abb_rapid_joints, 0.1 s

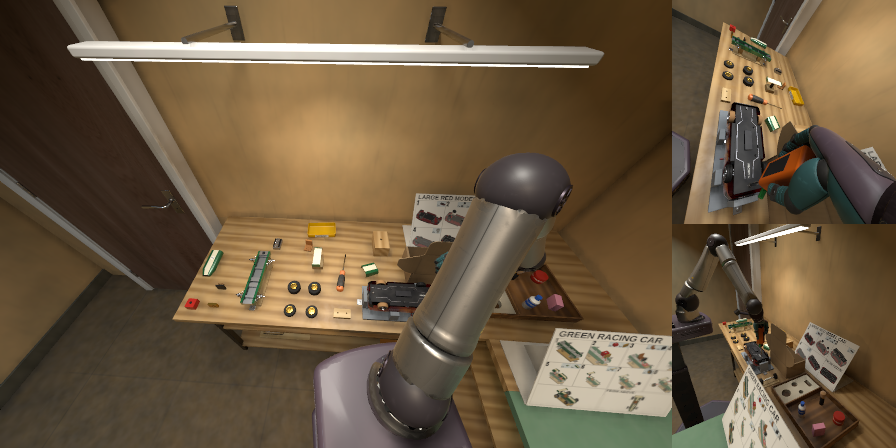R joints 41 38 -25 106 -123 -66 37, 339 -282 260, 0 -2 -100, 73 68 -1, 36, tips 17 21 124, 20 72 125, 4 71 125, -13 70 121, -28 67 109. Torso joints 861. Base. Camera 19 141 926, 67 -10 -73, -15 -99 0
MoveAbsJ [41.0,37.9,-24.8,106.0,-123.2,-65.8,37.1], vmax, fine, tool0;
g_MoveTo 35.7;
Set_thumb [17.2,21.1,124.3];
Set_index [20.1,72.2,125.4];
Set_middle [3.5,71.4,124.6];
Set_ring [-12.6,70.3,121.2];
Set_little [-27.6,67.1,109.4];
Set_torso [861.1];
Set_base [0.0,0.0,0.0];

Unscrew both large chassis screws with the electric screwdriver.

MoveAbsJ [40.6,36.8,-25.3,106.0,-124.2,-66.5,38.3], vmax, fine, tool0;
g_MoveTo 20.9;
Set_thumb [18.6,55.5,112.5];
Set_index [20.0,51.4,119.6];
Set_middle [4.0,62.2,122.3];
Set_ring [-11.8,66.8,120.6];
Set_little [-27.5,67.0,109.3];
Set_base [-0.2,0.0,0.0];
